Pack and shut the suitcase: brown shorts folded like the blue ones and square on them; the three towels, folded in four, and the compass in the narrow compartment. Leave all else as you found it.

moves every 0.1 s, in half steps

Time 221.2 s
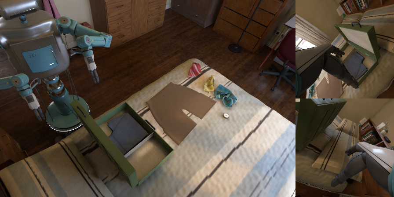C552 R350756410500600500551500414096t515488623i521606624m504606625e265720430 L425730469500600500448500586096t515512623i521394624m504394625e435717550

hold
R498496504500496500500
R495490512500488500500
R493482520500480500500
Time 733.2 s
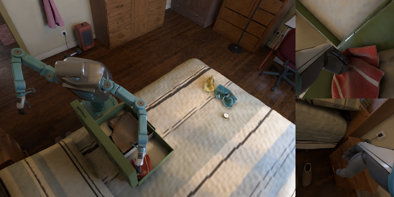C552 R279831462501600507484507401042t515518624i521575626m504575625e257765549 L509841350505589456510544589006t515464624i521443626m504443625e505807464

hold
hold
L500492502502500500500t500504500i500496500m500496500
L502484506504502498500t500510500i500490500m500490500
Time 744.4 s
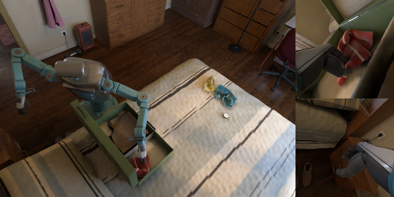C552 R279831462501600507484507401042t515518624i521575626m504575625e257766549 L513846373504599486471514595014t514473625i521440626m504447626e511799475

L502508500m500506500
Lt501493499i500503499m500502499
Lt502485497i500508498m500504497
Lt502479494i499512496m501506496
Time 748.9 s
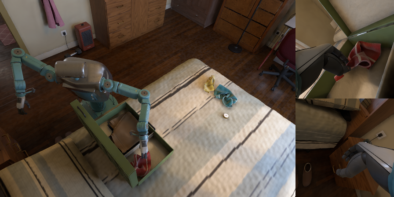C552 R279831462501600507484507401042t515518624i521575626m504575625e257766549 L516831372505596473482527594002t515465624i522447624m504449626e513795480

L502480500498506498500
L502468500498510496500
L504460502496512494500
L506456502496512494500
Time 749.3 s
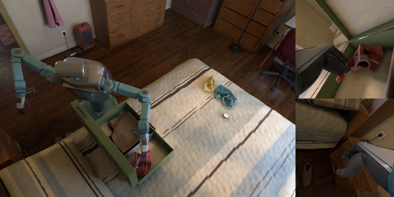C552 R279831462501600507484507401042t515518624i521575626m504575625e257766549 L516824372507595471490530595002t515465624i522447624m504449626e514794481

L506454502496512496500
L504456500496512496500
L504456500496512494500
L504454500496512494500
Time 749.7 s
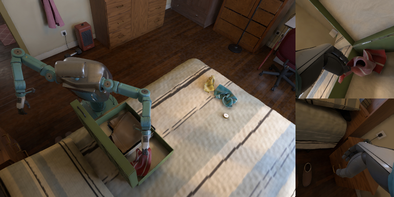C552 R279831462501600507484507401042t515518624i521575626m504575625e257766549 L517814372508594468499532595002t516465624i522447624m504449626e514793481

L504456502496514496500
L508456504496514494500
L510458508498514494500
L509460512498514494500
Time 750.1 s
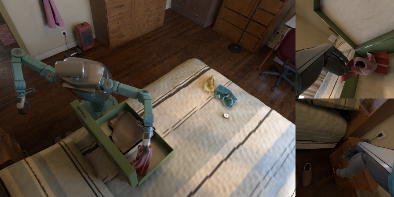C552 R279831462501600507484507401042t515518624i521575626m504575625e257766549 L519805373508593465510534593002t516465624i522447624m504450626e513792480

L511460515498514494500t501482494
L513460517498514494500
L511460517498514494500i498510496
L511460517498514494500
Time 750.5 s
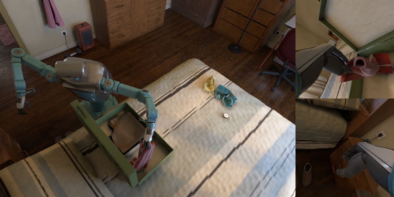C552 R279831462501600507484507401042t515518624i521575626m504575625e257766549 L521797376509593463520535592002t516465624i521447624m504449626e513791479

L511460517498514494500
L513460517498514494500m501510495
L513462517498514492500
L511462517498514492500
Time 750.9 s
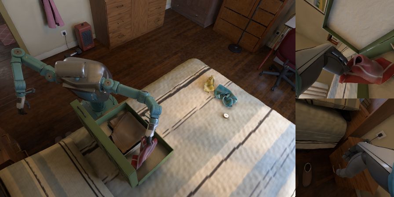C552 R279831462501600507484507401042t515518624i521575626m504575625e257766549 L524789380509592461531535588002t516465624i520446625m504450626e512791477

L513460517498514494500
L517462519498514494500
L519466521498514494500
L521468523500514492500
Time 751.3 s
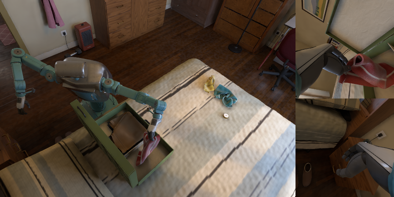C552 R279831462501600507484507401042t515518624i521575626m504575625e257766549 L528780384509590458544534583001t516465624i520446625m504450626e510789472

L523468523498516492500
L523470523498516494500
L523470523498514494500
L523470523498514492500
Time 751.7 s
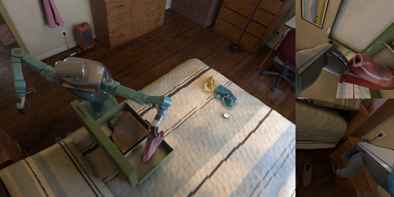C552 R279831462501600507484507401042t515518624i521575626m504575625e257766549 L532775389509589456553533578001t517465624i520446625m504450626e507783467

L523470523500514492500
L519474519500512494500
L513480515500510496500
L508490508
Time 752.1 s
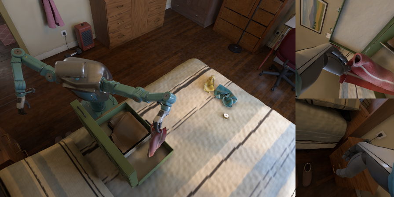C552 R279831462501600507484507401042t515518624i521575626m504575625e257766549 L536769393508589455562531572001t517465624i520446625m504450626e503770465

hold
hold
L500500500
hold
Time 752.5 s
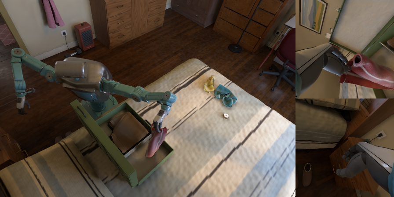C552 R279831462501600507484507401042t515518624i521575626m504575625e257766549 L536769393508589455562531572001t517465624i520446625m504450626e502769465

hold
hold
hold
hold
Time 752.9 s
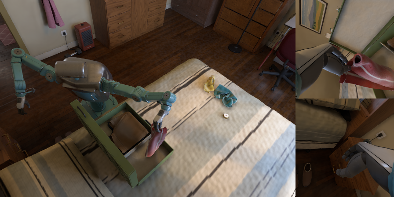C552 R279831462501600507484507401042t515518624i521575626m504575625e257766549 L536769393508589455562531572001t517465624i520446625m504450626e502769465

L498500498
hold
hold
hold
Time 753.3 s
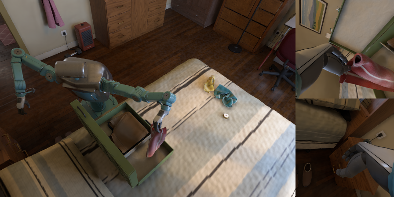C552 R279831462501600507484507401042t515518624i521575626m504575625e257766549 L536769393508589455562531572001t517465624i520446625m504450626e502769465

hold
hold
hold
hold
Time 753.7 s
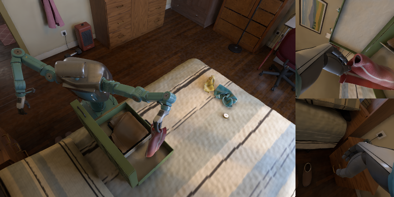C552 R279831462501600507484507401042t515518624i521575626m504575625e257766549 L536769393508589455562531572001t517465624i520446625m504450626e502769465

hold
hold
hold
hold
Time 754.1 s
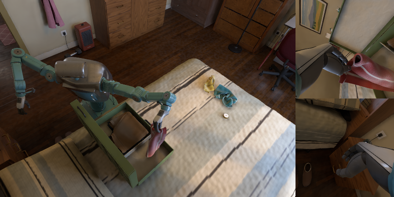C552 R279831462501600507484507401042t515518624i521575626m504575625e257766549 L536769393508589455562531572001t517465624i520446625m504450626e502769465

hold
hold
hold
hold
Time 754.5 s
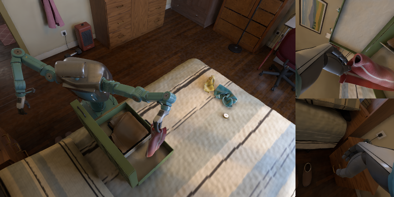C552 R279831462501600507484507401042t515518624i521575626m504575625e257766549 L536769393508589455562531572001t517465624i520446625m504450626e502769465

hold
hold
hold
hold
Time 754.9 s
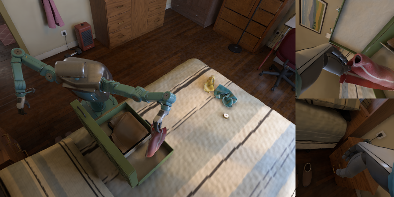C552 R279831462501600507484507401042t515518624i521575626m504575625e257766549 L536769393508589455562531572001t517465624i520446625m504450626e502769465

R500496500 L500494502
R500482502e498488504 L502480504498500500500e500478510
R500466502498500500500e494480506 L502464506e497456514
R500460502e490480504 L502460504e489436513
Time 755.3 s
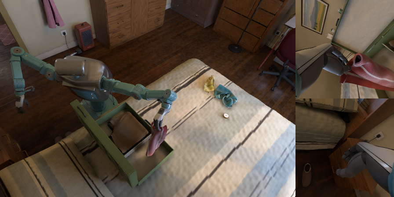C552 R279826462501600506484506401042t515518624i521575626m504575625e256763550 L536763394508588454562532572001t517465624i520446625m504450626e502764467

R500472500e488488497 L498472496e480428509
R500490496502500500500e492498494 L498490492e482448505
R500500498 L498500496
hold
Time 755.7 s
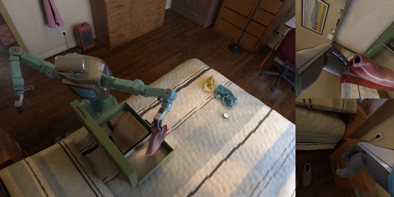C552 R279824462501600507484507402042t515518624i521575626m504575625e255762549 L536762393508589455562531572001t517465624i520446625m504450626e499754468

hold
hold
hold
hold
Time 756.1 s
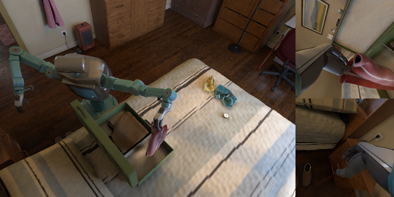C552 R279824462501600507484507401042t515518624i521575626m504575625e255762549 L536761393508589455562531572001t517465624i520446625m504450626e499754468

hold
hold
hold
hold
